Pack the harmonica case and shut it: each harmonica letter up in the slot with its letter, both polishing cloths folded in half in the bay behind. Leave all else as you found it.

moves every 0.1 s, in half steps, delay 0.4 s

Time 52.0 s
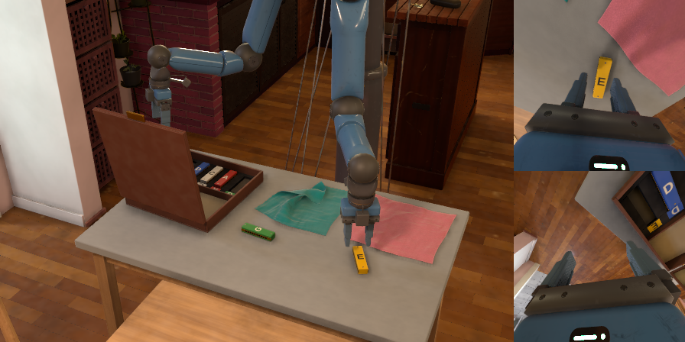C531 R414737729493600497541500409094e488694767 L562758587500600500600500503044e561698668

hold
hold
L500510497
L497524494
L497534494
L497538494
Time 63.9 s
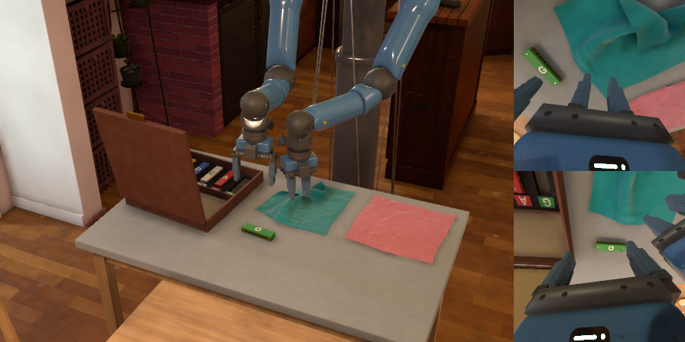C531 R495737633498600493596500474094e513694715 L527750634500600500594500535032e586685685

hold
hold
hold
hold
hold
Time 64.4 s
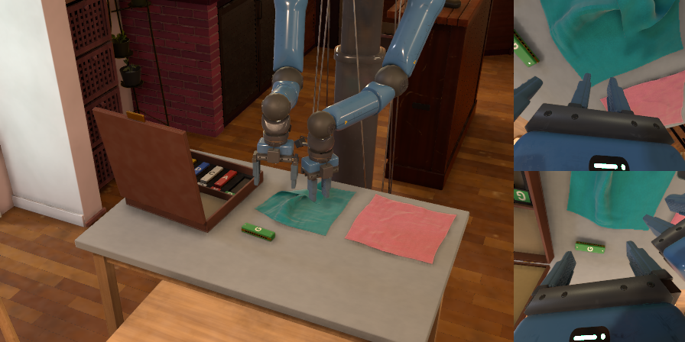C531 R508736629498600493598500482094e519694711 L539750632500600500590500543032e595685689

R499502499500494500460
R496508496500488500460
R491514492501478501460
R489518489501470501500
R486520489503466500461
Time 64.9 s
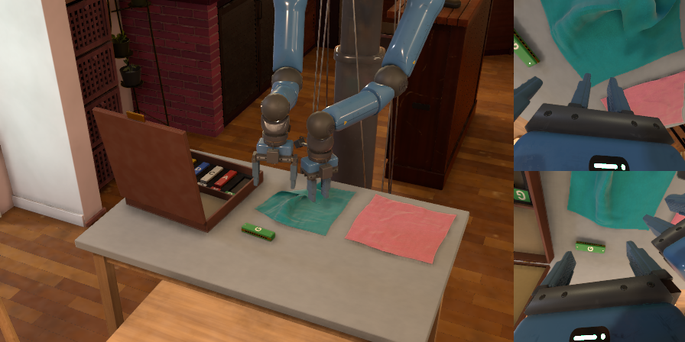C531 R507737629498600493599500483094e519694711 L538750632500600500590500543032e595685689

R487520490503464500500
R489520489501464501500
R487520487501464501500
R486518489501464501500
R487520490501464501500
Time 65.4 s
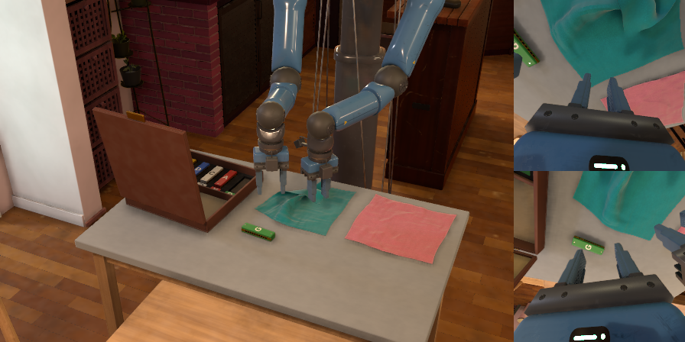C531 R504741626500600494600501509054e518693709 L538750632500600500590500543032e595685689

R486520489501464501500
R486520489501464501500
R487520490501464501500
R487518490501464501500
R487520487501466501500
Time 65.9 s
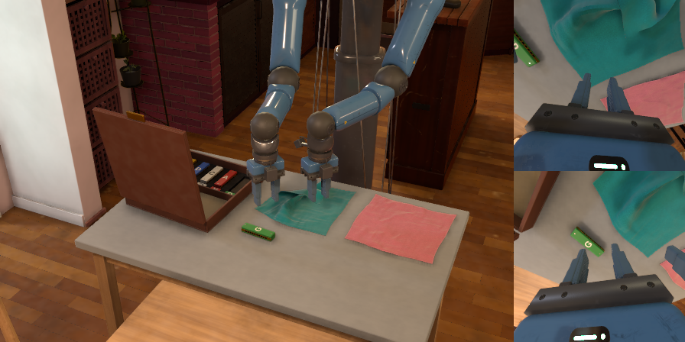C531 R501747623501600496590501543044e516691705 L539750632500600500590500543032e595685689

R487520487501466501500
R486520489501464501500
R487520490501468501500
R491514492501476501500
R494508494501484501500
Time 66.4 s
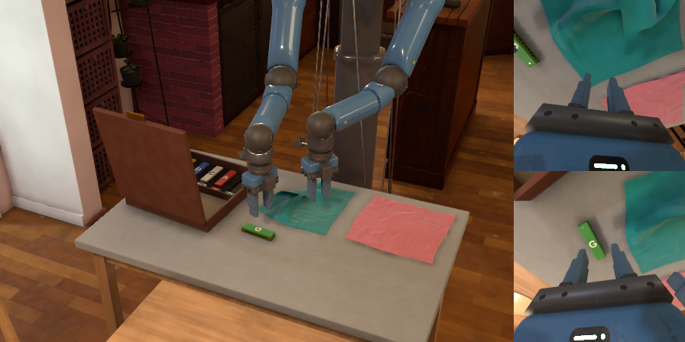C531 R497753620501600498570501571044e514688699 L539750632500600500590500543032e595685689

hold
R499500501500498500500
hold
hold
hold
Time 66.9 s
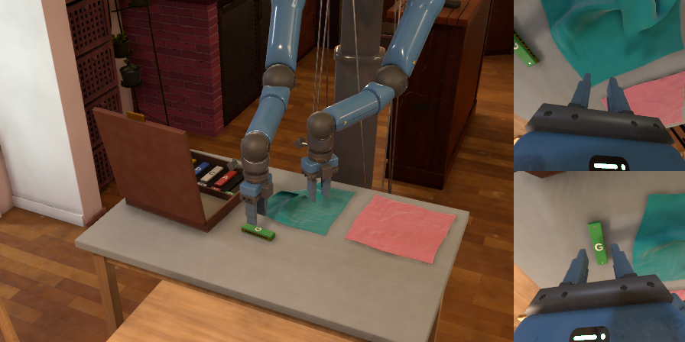C531 R494757618500600500551500586044e512685695 L538750632500600500590500543032e595685689

R501512499
R503524497
R506532497
R504536496
R501534499
R501524501500500500460
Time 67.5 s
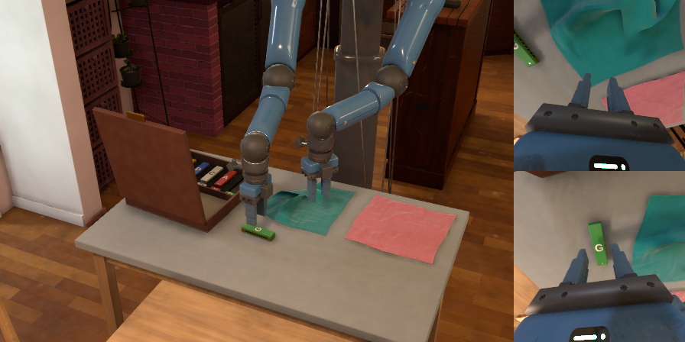C531 R494759618500600500551500586044e512685694 L538750632500600500590500543032e595685689

R500512500500500500460
R501502499500500500460
hold
R501500501500500500465
hold
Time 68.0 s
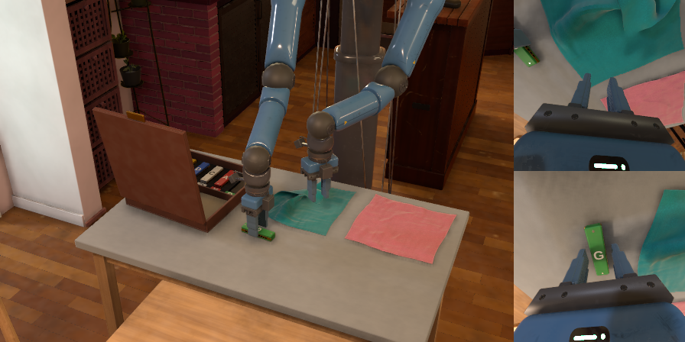C531 R495768617500600500551500586044e512682691 L538750632500600500590500543032e595685689

R499500501
hold
hold
hold
R501482501
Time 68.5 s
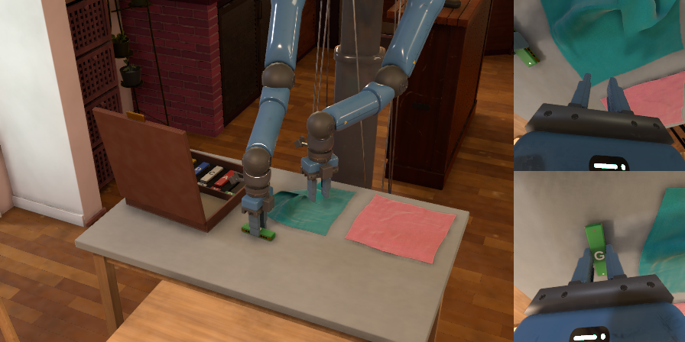C531 R495768617500600500551500586025e512682690 L539750632500600500590500543032e595685689

R500466503500504500500
R497458509501516499500
R496460518506528497500
R497470520507534499500
R497482520508536500500
R496492521508536497500
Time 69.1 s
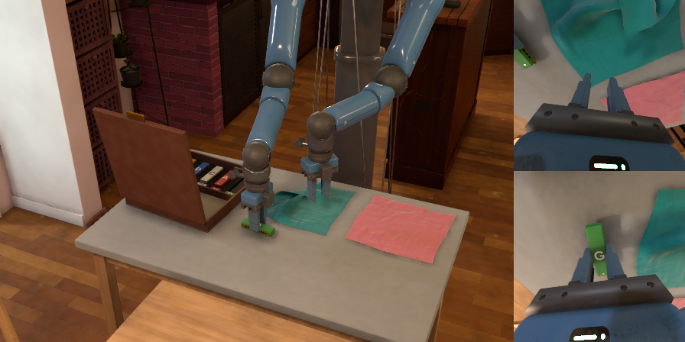C531 R495763617500600500554500584025e512683692 L538750632500600500590500543032e595685689

R496494521508536497500
R499496521507538499500
R497498520507538499500
R496498521507536499500
R497498523507536499500
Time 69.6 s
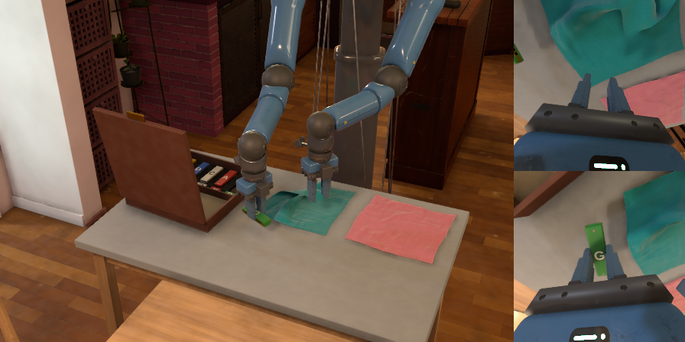C531 R494757623503600507578493562025e512685696 L539750632500600500590500543032e595685689

R497500525507536499500
R495498528506536497500
R493496533504536499500
R493496538504536499500
R490496544501538499500
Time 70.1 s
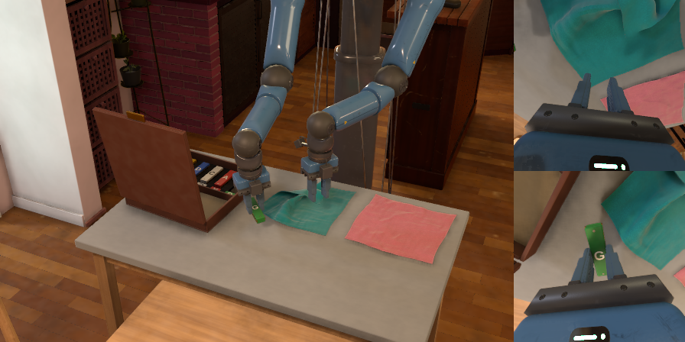C531 R493757629508599512595489529025e511687698 L539750632500600500590500543032e595685689

R489496551500538500500
R486492562497536500500
R482490572494536500500
R476488586492534503500
R474484595490530504500
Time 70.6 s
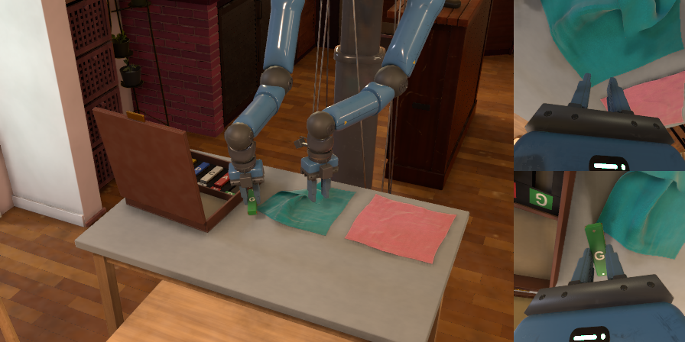C531 R491756640514599510599487493025e510691707 L538750632500600500590500543032e595685689

R472484599487528504500
R472490596486528506500
R478512577490522504500
R485534552494514503500
R492542526497506503500
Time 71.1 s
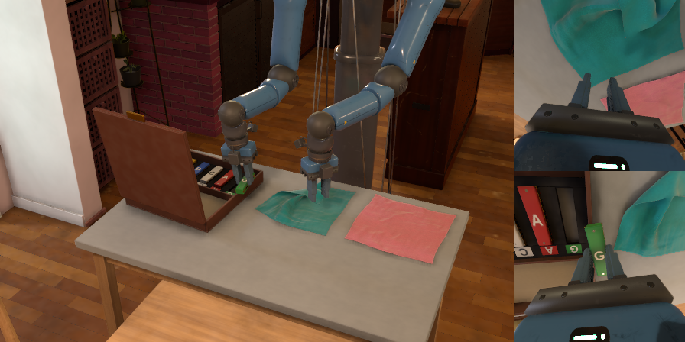C531 R485753663513599498592487463025e516698730 L538750632500600500590500543032e595685689

R499540507
R500522500
R500506500
hold
hold
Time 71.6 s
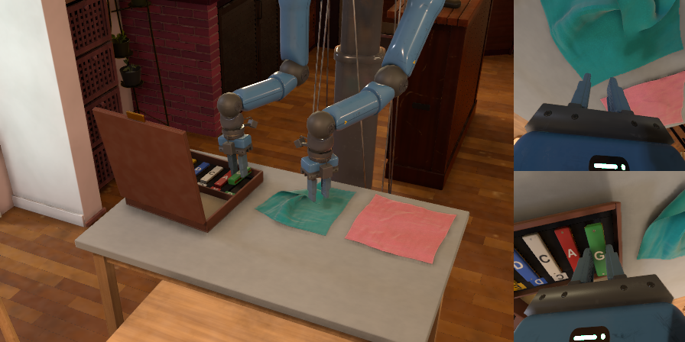C531 R480759678509599489586486451025e526699746 L539750632500600500590500543032e595685689

hold
hold
R500504497500502500500
R501508496
R501508499
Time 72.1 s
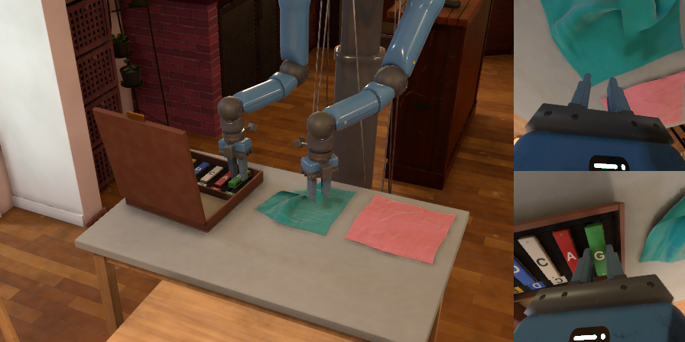C531 R480761678509599489586486451025e526699746 L539750632500600500590500543032e595685689

R501506501
R500504506
R497502509501500501500
R497506506513500510500
R501510501523500517500
R501512499517500514500
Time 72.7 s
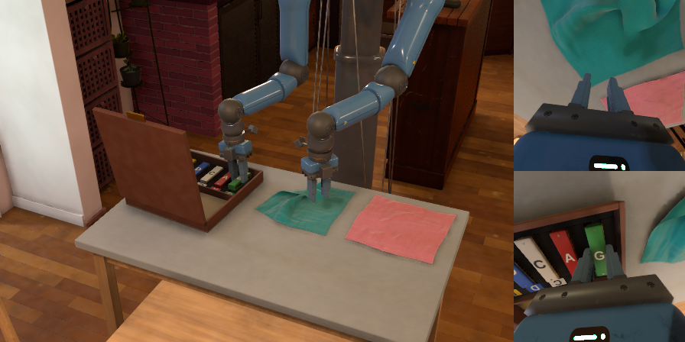C531 R480763678509599489585486450025e526699746 L538750632500600500590500543032e595685689

R501512499
R500506500
hold
hold
hold
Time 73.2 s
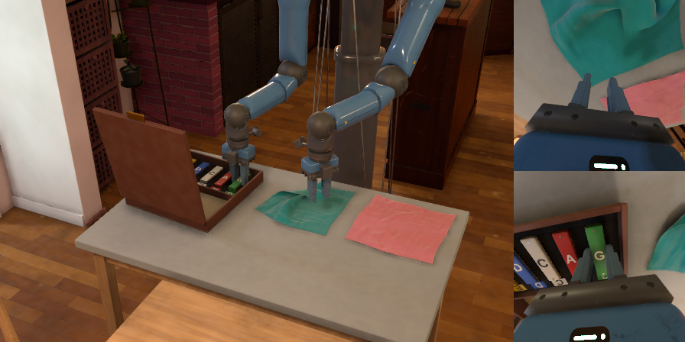C531 R481765678500600500586500449025e525699744 L539750632500600500590500543032e595685689

R500500500500500500510 L511500497500508500504
R500500500500502500507 L523502494500516500500
L532502493500522500500
L540502491500528500500
L545504491500532500500
